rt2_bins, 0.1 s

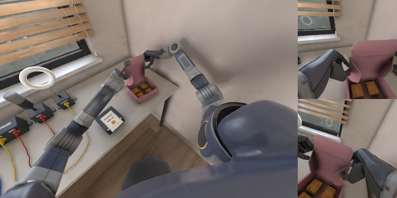R 676 -237 186, 14 51 -85, 88 32 34, 22, tips 14 21 124, 15 73 126, 7 44 74, -10 40 66, -21 39 60. L 633 -90 160, 37 -53 -77, -90 -42 -14, 0, tips 14 -39 122, 17 -59 124, 7 -44 66, -10 -40 58, -22 -41 53. Base. Camera 103 -30 607, 55 -23 -80, -39 -92 0

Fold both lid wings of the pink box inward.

0 128 128 128 128 128 128 198 128 128 128 128 128 128 128 128 128 128 128 128 128 128 128 128 128 128 128 128 128 255 128 126 128 128 130 127 128 128 128 128 128 128 128 128 128 128 128 128
